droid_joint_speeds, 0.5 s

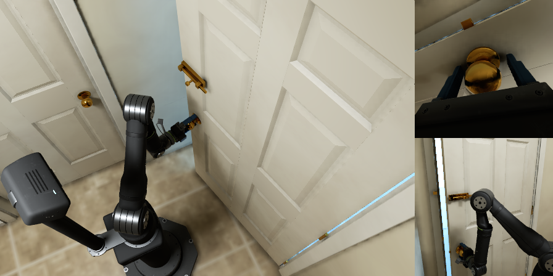R joints -56 56 116 -139 84 -88, 434 353 876, 97 26 -1, 4 -11 99, 84. Camera 162 -429 2425, 17 39 -90, 91 -42 -1

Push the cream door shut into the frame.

[0.14, 0.04, -0.30, 0.04, -0.19, -0.17, 0.24]
